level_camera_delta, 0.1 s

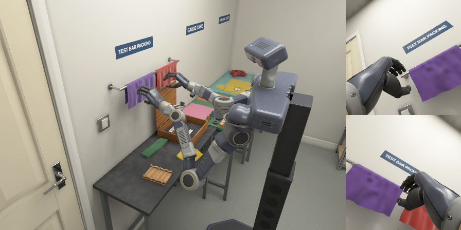R -32 525 1375, -89 35 30, -31 -94 17, 26, tips 15 26 124, 21 68 125, 4 67 125, -13 68 122, -28 70 109. L -146 526 1170, -73 33 60, 29 94 -17, 44, tips 15 -17 124, 21 -76 125, 4 -76 125, -13 -77 122, -27 -78 110. Base. Camera 1831, 1 48 88, 100 -1 0

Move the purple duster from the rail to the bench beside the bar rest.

R496490502499501498501t500500500i500500500m500501500r500501500l500500500 L497495505501500501501t500500500i500500500m500500500r500500500l500500500 B500500500
